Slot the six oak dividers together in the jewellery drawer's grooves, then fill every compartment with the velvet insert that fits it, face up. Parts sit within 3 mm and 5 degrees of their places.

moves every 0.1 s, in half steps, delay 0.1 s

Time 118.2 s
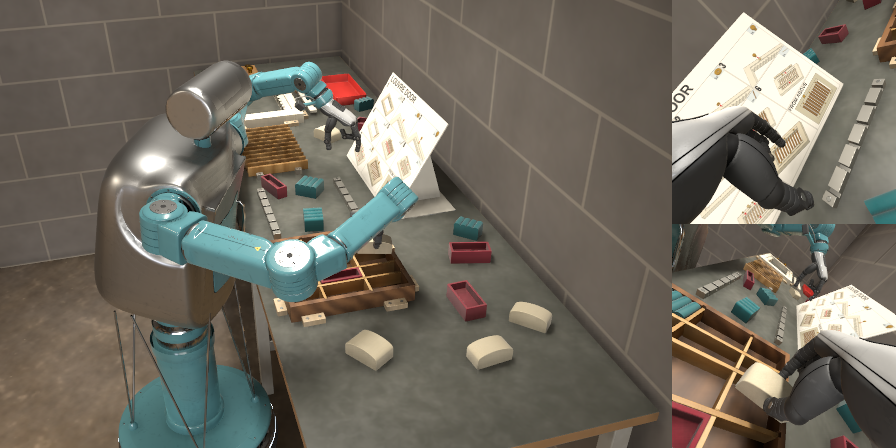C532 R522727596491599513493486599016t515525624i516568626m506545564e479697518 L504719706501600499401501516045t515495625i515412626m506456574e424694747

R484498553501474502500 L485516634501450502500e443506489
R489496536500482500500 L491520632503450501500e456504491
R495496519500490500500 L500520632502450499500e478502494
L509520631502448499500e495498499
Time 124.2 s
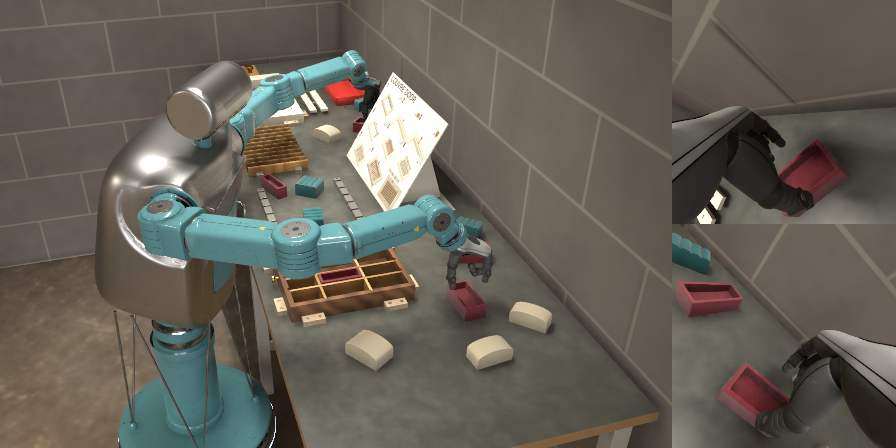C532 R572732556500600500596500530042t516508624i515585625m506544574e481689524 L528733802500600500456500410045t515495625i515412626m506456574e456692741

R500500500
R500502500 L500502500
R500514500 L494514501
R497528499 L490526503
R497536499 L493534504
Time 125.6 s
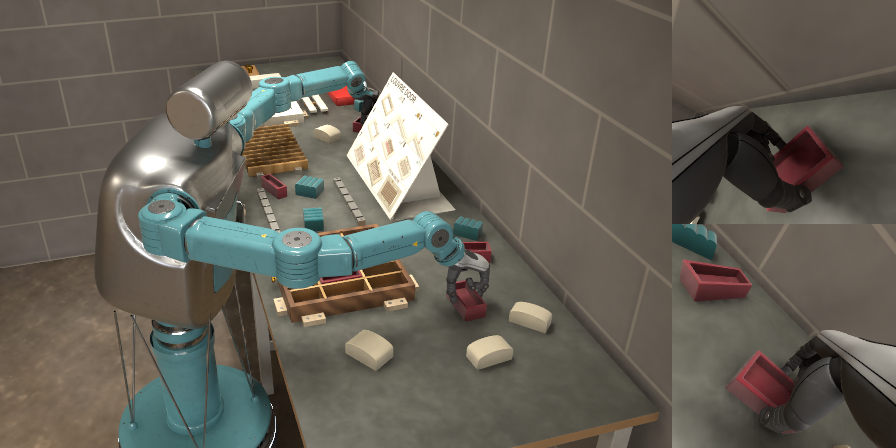C532 R572742556500600500595500530032t515513624i515577625m506544574e481694523 L527742802500600499456499410036t515490625i515420626m506456574e454694742

R494486501500492500500t501511499i501490499e497488495 L500488500t500498500i500503500
R486472504500482500500m500500497e492482486 L500474500t501494499i501507499m500500498
R472456504499468498500t501511499i501489499m500500497 L499458498t501491499i501512498m500500497
R460450507500456496500m500500497 L500448500m500500497
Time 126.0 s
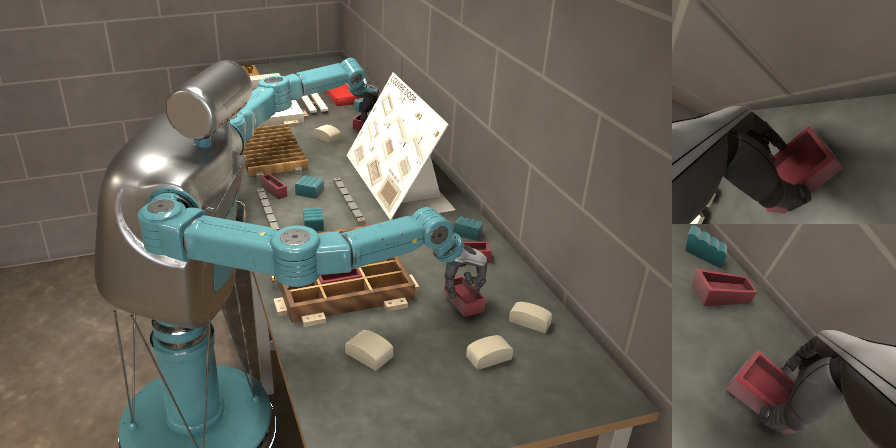C532 R570738556500600500592500538030t515515624i515576625m506544571e481692522 L527738802500600499456499410035t515489624i515422625m506456573e454693742

R447448508500446496500m500500497 L500448500t501488499i501511499m500500497
R436456509500438496500m500500497 L500456500m500500497
R424474509500434496500 L500476500m500500497
R414492508502432496500m500500497 L500490500m500500497
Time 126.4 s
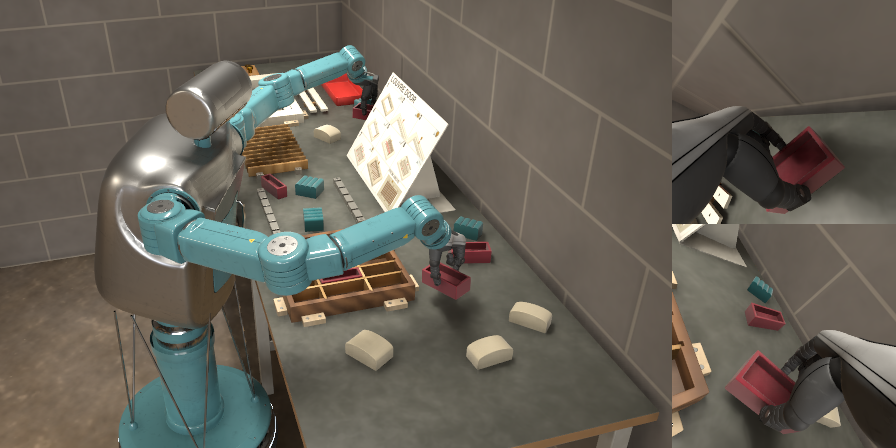C532 R558728558505600500569497572030t515515624i516576626m506544567e476690514 L527728802500600499456499410034t515489624i515422625m506456569e455691741

R403500507503432498500e466518453 L500492500
R393502506503434498500e463516452 L500490500m500500497
R381502506502434496500m500501498e458518451 L500492500
R374502506503434498500e458518455 Lm500500497
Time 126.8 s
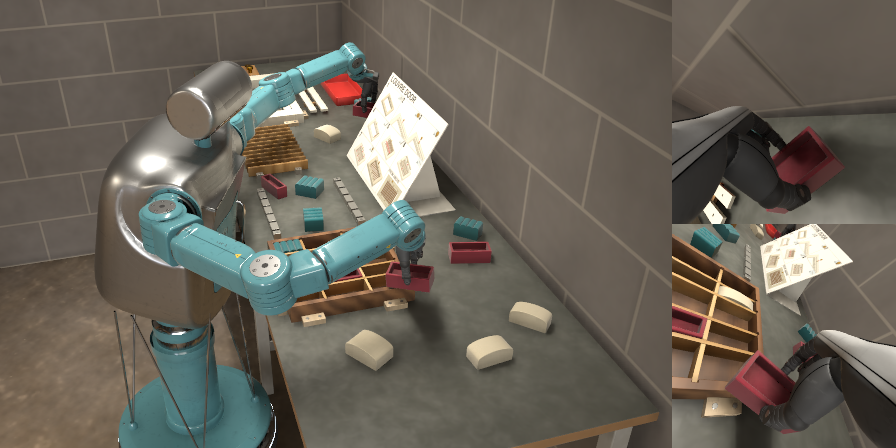C532 R537728560507600504528494596030t515515624i516576626m507544564e469694503 L527727802500600499456499410034t515489624i515422625m506456565e456690741

R371500505504436500500e458516459
R377502504504442500500e461514465
R403500503503454501500 Lm500499499
R432500502501468502500
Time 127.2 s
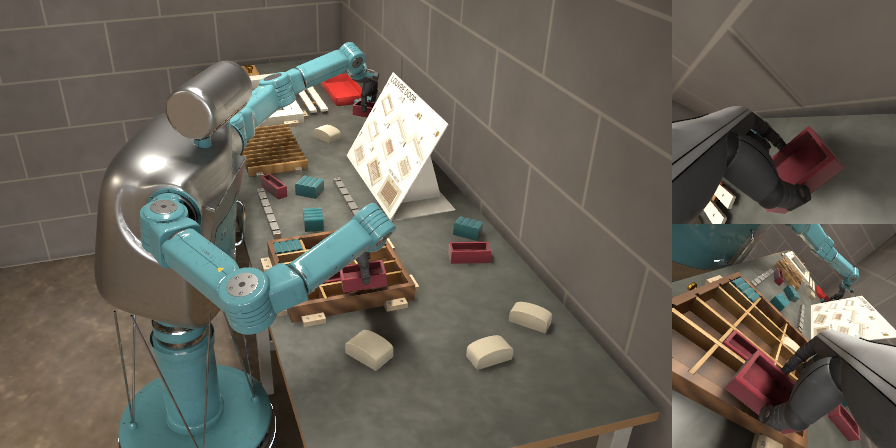C532 R511728561507599510484491598030t515515624i516576626m506545563e460697494 L527726802500600499456499410034t515489624i515422625m506456563e456690741

R463500500501482502500
hold
hold
hold
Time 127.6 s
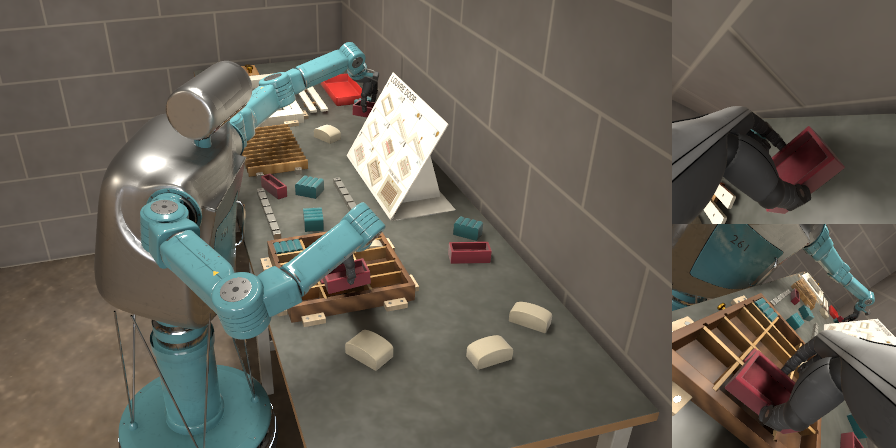C532 R505728561506599511473491596030t515515624i516576626m506545563e457698492 L527726802500600499456499410035t515489624i515422625m506455563e456690741

hold
hold
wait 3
R499502503501502502500 L481500483500504500500
R499506503 L461500465500508500500
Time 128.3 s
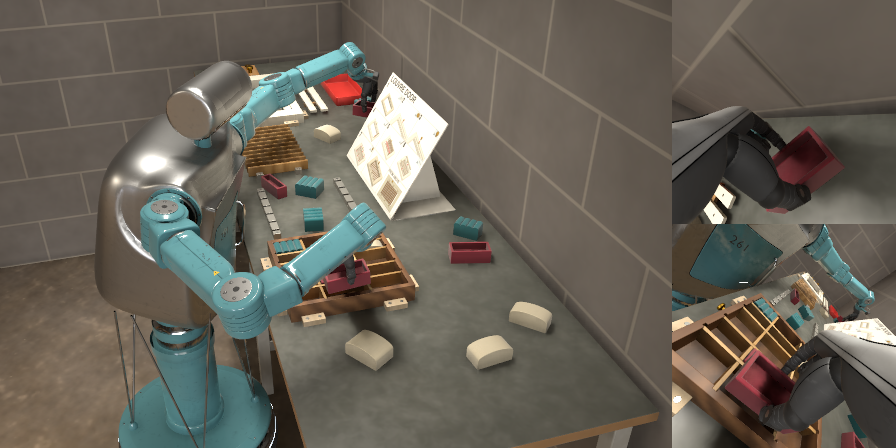C532 R505728561505599511474491596030t515515624i516576626m506545563e458698492 L527726802500600499456499410035t515489624i515422625m506455563e456690741

R498516504501500502500 L441500449500512500500
R498522501 L432500433497516499500e386512522
R500518500 L422500416497522499500e380516512
R499510498 L415500404496526500500e375520500
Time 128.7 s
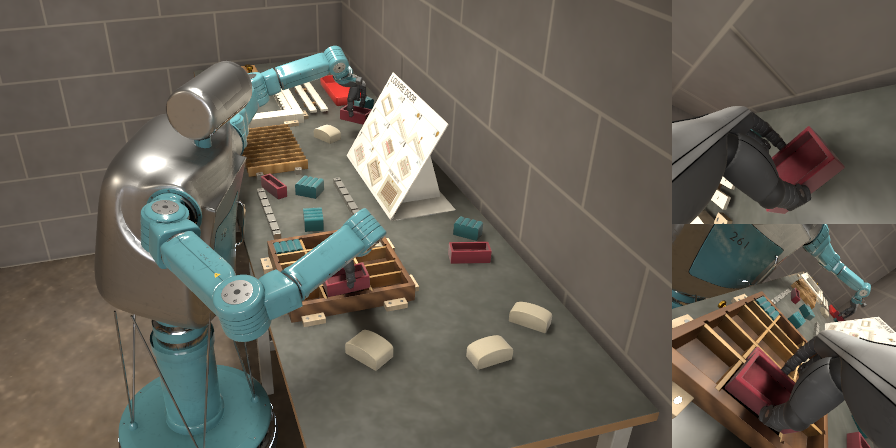C532 R504731562504599512474490596030t515515624i516576626m506545563e458700492 L514726790500600499447500415035t515489624i515422625m506455562e436692746

R498506501492500502500 L416500394496528500500e387518491
R499508503483500507500 L422500388496530500500e393518483
R502510503483500507500 L435500383497534502500e410516480
R502514503487500505500t500508499i500492499 L447500376497538502500e428516479
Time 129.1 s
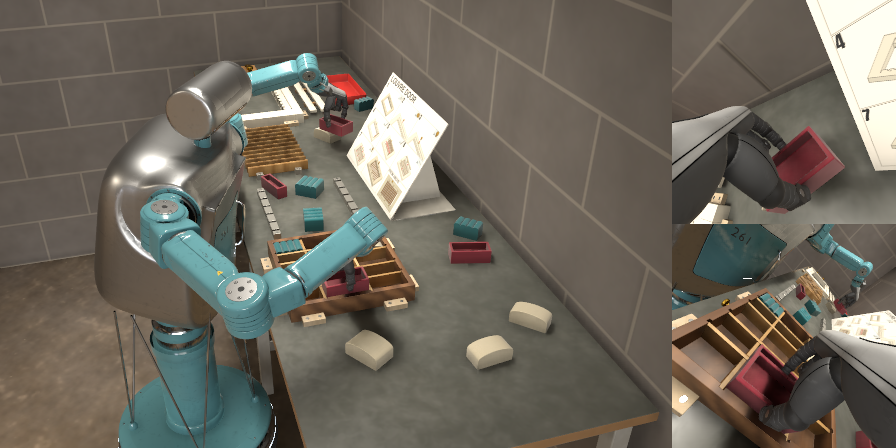C532 R504733562501600505474496597030t515515624i516576626m506545563e459699494 L497727768500600498431499428035t515489624i515422625m506455562e412696745

R502512503t500503500i500497500 L466498369496540500500e456512484
R502512503t500499500i500501500 L486500367497542502500e482510492
Rt500499500 L512498368497544502500e512502505
R500502500t500498500i500502500 L529498370497546502500e543498515
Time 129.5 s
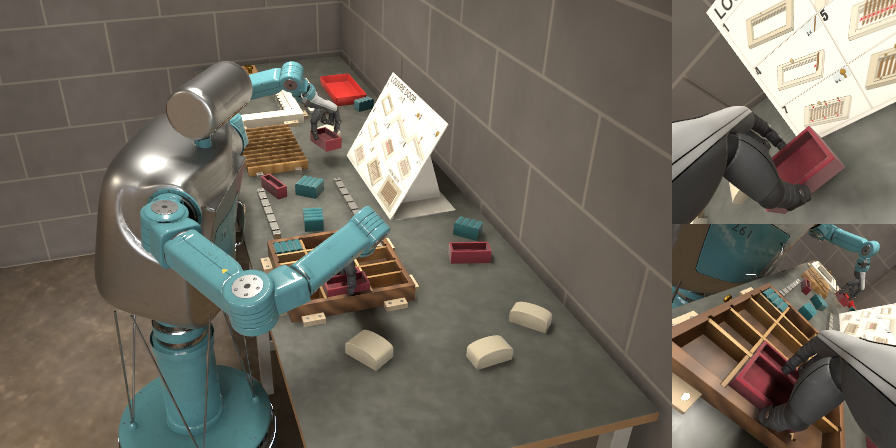C532 R505736563499600500474499597032t515514624i515577626m506545563e461699495 L492727741499600498413498451035t515489624i515422625m506455562e401698742

Rt500498500i500502500 L546500372497546502500
Rt500494500i500507500m500500502 L555500376497546502500
Rt500496500i500506500m500499505 L558502377497546502500
R500496500t501498500i500504500m500498507 L556502378496544500500
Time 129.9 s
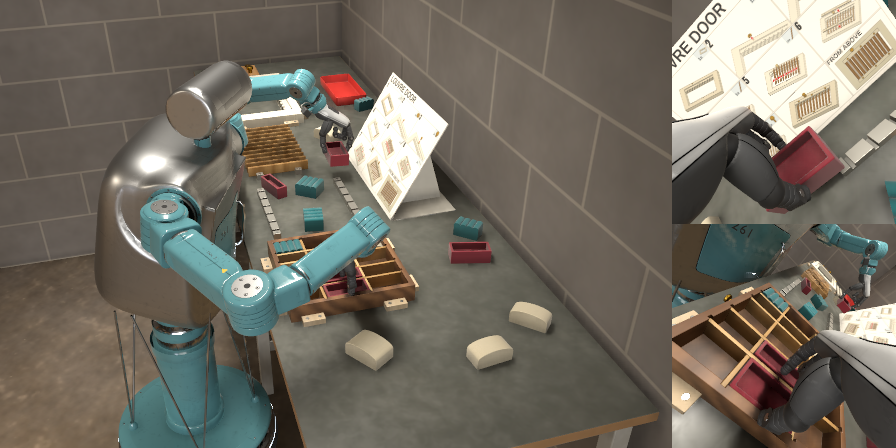C532 R505736562499600500474499597038t515510624i515582626m506545564e461699496 L501727714496600497402496482035t515489624i515422625m506455562e414696746

R500470500m500499507 L554502377496544500500
R501448497500502500500m500500506 L548502375498544501500
R504462486500508500500 L540502373498544501500
R507488473500516500500 L532502371498544501500
